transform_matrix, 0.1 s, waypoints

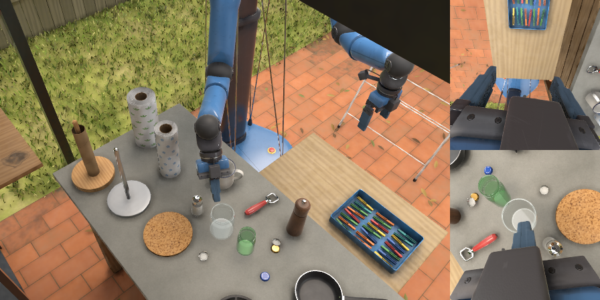R 549 -549 144, 54 -19 -82, -35 -94 -1, 0. L 643 -6 276, 0 0 -100, 0 -100 0, 94. Base. Camera 1105 -934 1182, -52 38 -77, 55 83 4
right matrix: 0.769 -0.347 0.537 0.549 -0.290 -0.938 -0.191 -0.549 0.570 -0.009 -0.822 0.144; gripper: 0.000
left matrix: 1.000 0.000 -0.001 0.643 0.000 -1.000 0.000 -0.006 -0.001 0.000 -1.000 0.276; gripper: 0.094
base: 0.000 0.000 0.000

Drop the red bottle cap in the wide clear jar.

right matrix: 0.749 -0.413 0.518 0.499 -0.342 -0.911 -0.232 -0.583 0.568 -0.003 -0.823 0.145; gripper: 0.001
left matrix: 1.000 0.000 0.000 0.643 0.000 -1.000 0.000 -0.006 0.000 0.000 -1.000 0.277
base: 0.012 -0.001 0.061
